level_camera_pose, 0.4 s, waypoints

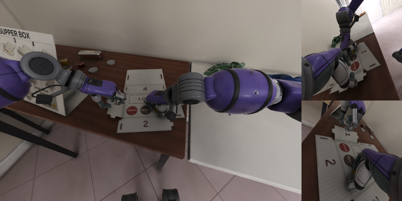R 17 379 254, 0 100 1, -75 0 67, 13, tips 16 26 105, 18 66 106, 6 43 72, -10 41 65. L -143 323 242, 14 99 3, -97 14 -18, 13, tips 17 -29 105, 17 -70 108, 6 -43 74, -10 -40 66. Base. Head -5 50. Camera 1175, 0 77 64, 100 0 0
R504595313500600501425500567013t500500500i500500500m500500500r500500500 L464581311514599503403514482013t500500500i500500500m500500500r500500500 B500500500 E500500

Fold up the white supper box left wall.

R504596313501600500425500566015t502500501i499502502 L456586310520598504404520483017t500504501i500499501
